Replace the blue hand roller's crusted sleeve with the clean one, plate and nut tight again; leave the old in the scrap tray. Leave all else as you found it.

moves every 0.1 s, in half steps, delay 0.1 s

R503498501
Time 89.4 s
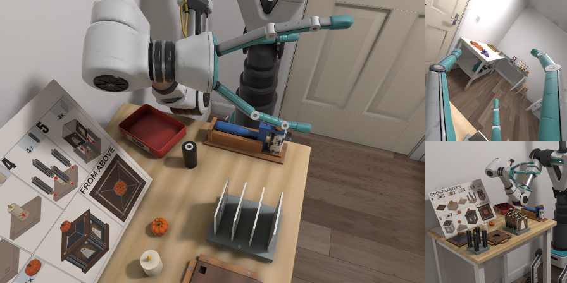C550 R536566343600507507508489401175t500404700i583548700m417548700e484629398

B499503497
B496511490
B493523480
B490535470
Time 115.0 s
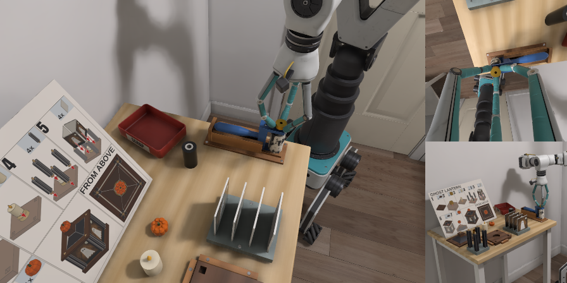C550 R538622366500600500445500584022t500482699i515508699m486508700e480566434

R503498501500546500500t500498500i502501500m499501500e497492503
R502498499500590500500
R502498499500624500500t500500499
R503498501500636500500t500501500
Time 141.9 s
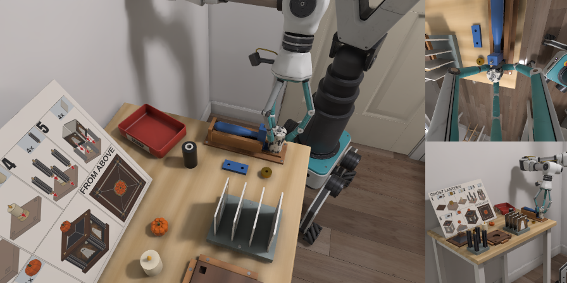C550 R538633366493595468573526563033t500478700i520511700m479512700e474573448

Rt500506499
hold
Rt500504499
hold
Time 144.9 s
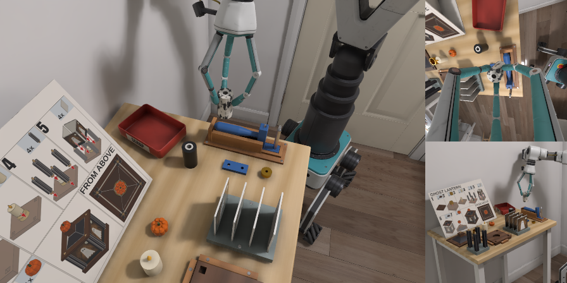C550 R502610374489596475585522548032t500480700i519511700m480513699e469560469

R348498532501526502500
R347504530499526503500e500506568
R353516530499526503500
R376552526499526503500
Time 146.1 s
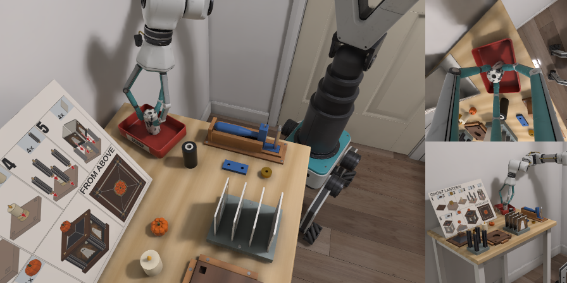C550 R459635383479596481597523512032t500480700i519511700m480513699e470572488

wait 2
Rt500504499i494497498m506496498
Rt500501500i498499500m502499500
Rt500499500i501500500m499500500
Rt500499500i501500500m499501500
Rt500498500i502501500m498501500
Rt500498500i502501500m498501500
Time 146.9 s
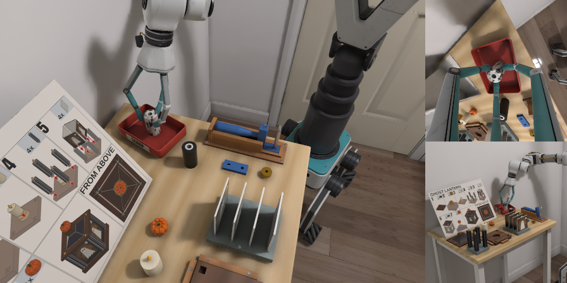C550 R459636383479596481597523511036t500478700i521512700m478514699e470572488

Rt500493500i505503500m495503500
Rt500493500i505503500m495502500
Rm497501500
Rm500499500
R503494501
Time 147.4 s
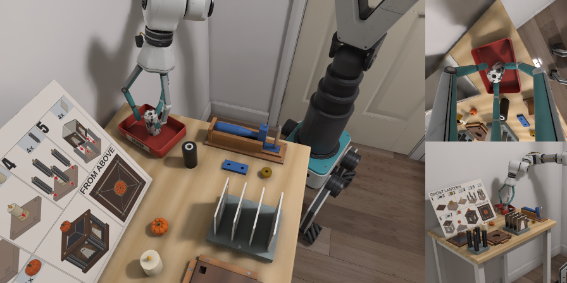C550 R459636383479596481597523511049t500470700i526515700m473516699e470572488

R503480501
R502464499t500498499i502501499m498501500e499482503
R502444499499508498500t500495499i504502499m496503500
R505432498496518495500t500495500
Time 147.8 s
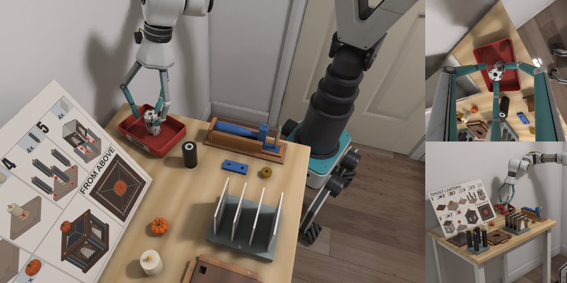C550 R459632383479596481597523511050t500469699i527516700m473516699e470571488

R517424488490540492500
R530426475483562486500m499500500
R552442454478582481500
R568466438477592478500
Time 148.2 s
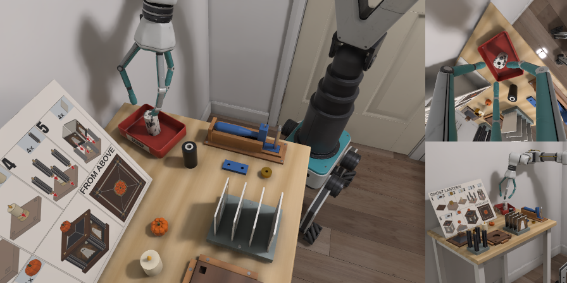C550 R461620380480596479597517484058t500464700i530518699m470518699e469567486

R580486429476600476500e500504428
R582494425472604473500
R580498429471608471500
R574502435471606471500
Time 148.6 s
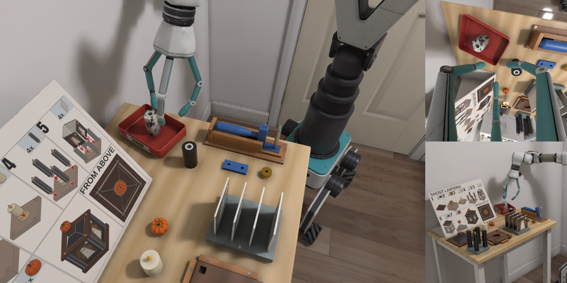C550 R474618368480595477572498431058t500464700i530518699m470517699e469567474

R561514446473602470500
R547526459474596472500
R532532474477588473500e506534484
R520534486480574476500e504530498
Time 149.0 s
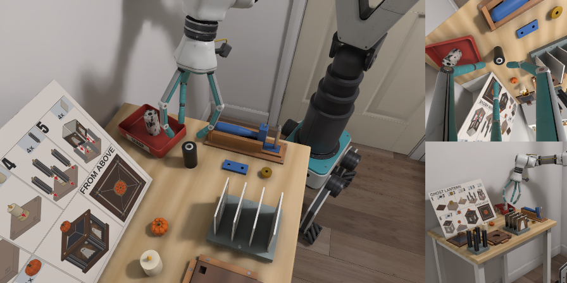C550 R484621359481595473519477405058t500464700i530518699m470517699e470572463

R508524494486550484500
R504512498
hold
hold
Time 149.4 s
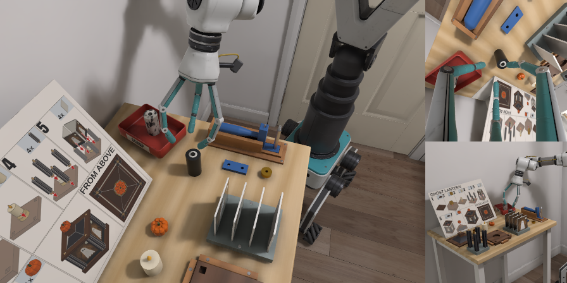C550 R485625357482594472490469405058t500464700i530518699m470517699e471576463

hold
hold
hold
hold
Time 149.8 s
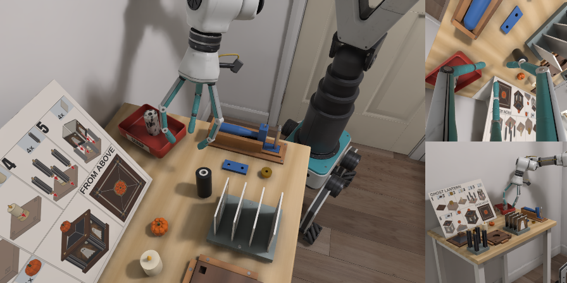C550 R485625357482594471490469405058t500464700i530518699m470517699e471576463

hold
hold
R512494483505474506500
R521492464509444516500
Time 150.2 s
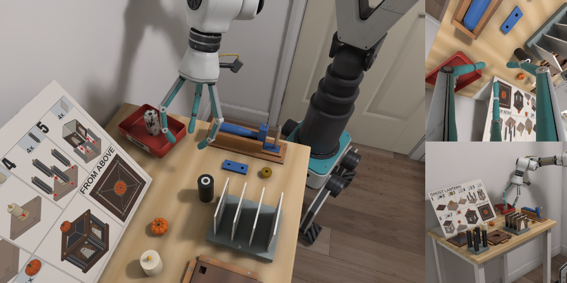C550 R485625357482594471490469405058t500464700i530518699m470517699e471576463

R532490439513416523500
R537492426514404526500
R540496420515402528500
R539500421512410527500e519480432
